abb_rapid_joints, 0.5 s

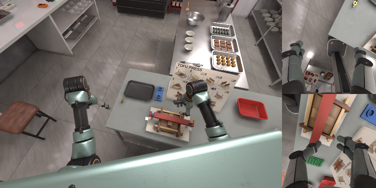R joints -4 18 107 19 -101 3, 395 -318 986, 0 0 -100, 100 4 0, 40, tips 0 -29 145, 12 28 147, -12 28 147. L joints 9 -10 106 -11 -115 87, 448 194 1056, 0 0 -100, 0 -100 0, 126, tips 0 75 145, 12 -74 147, -12 -74 147. Torso joints 942. Base. Camera 121 -12 1689, 52 -9 -85, -17 -99 0
T_ROB_R: MoveAbsJ [-4.1,18.1,106.5,18.6,-101.4,2.7], vmax, fine, tool0;
T_ROB_R: g_MoveTo 40.0;
T_ROB_R: Set_thumb [0.0,-29.0,145.2];
T_ROB_R: Set_index [11.5,28.2,147.0];
T_ROB_R: Set_middle [-11.5,28.0,146.6];
T_ROB_L: MoveAbsJ [8.9,-9.7,106.5,-10.6,-115.1,87.0], vmax, fine, tool0;
T_ROB_L: g_MoveTo 126.1;
T_ROB_L: Set_thumb [0.0,75.1,145.4];
T_ROB_L: Set_index [11.5,-74.1,146.5];
T_ROB_L: Set_middle [-11.5,-74.1,146.5];
Set_torso [941.8];
Set_base [0.0,0.0,0.0];

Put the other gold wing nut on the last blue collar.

T_ROB_R: MoveAbsJ [1.6,11.0,99.8,11.0,-101.0,-15.7], vmax, fine, tool0;
T_ROB_R: g_MoveTo 39.9;
T_ROB_R: Set_thumb [0.0,-28.8,145.2];
T_ROB_R: Set_index [11.5,28.0,147.0];
T_ROB_R: Set_middle [-11.5,27.9,146.7];
T_ROB_L: MoveAbsJ [8.7,-9.6,106.7,-10.6,-115.2,87.0], vmax, fine, tool0;
Set_base [0.0,0.2,0.0];
